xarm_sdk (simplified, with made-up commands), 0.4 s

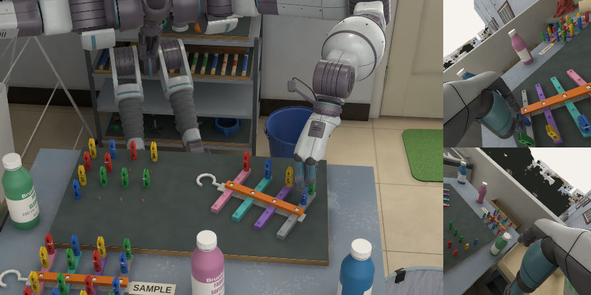R 550 -479 363, 0 0 -100, 100 0 0, 119, tips 21 -14 152, 30 130 154, 6 130 155. L 886 214 101, 4 -3 -100, -83 55 -6, 5, tips 21 -41 152, 24 -78 154, 9 -55 79. Camera 2087 -288 1240, -76 19 -63, 25 97 -1
right.set_servo_cartesian([550.3, -478.9, 362.8, 180.0, 0.0, 89.9])
right.set_gripper_position(850)
right.move_thumb(21.3, -13.6, 151.9)
right.move_index(30.0, 129.6, 153.6)
right.move_middle(5.7, 130.3, 154.5)
left.set_servo_cartesian([885.9, 214.5, 101.1, -176.8, -0.2, -123.3])
left.set_gripper_position(34)
left.move_thumb(21.3, -41.3, 152.3)
left.move_index(23.8, -77.6, 154.3)
left.move_middle(8.9, -55.4, 78.7)

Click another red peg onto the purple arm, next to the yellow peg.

right.set_servo_cartesian([549.9, -479.2, 362.8, 179.9, 0.0, 90.0])
left.set_servo_cartesian([833.5, 146.6, 109.9, -177.6, -0.5, -119.1])
left.set_gripper_position(129)
left.move_thumb(21.3, -31.3, 153.2)
left.move_index(22.9, -84.3, 154.9)
left.move_middle(8.9, -54.9, 88.2)
